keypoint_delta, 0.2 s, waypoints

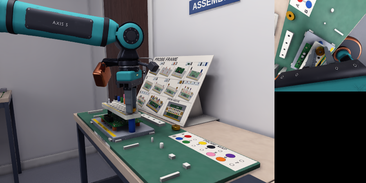R -25 160 673, 0 100 0, -31 0 -95, 27. Camera 265, -1 16 99, 100 3 0

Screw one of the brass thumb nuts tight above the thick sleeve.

R501499500497501469500501530
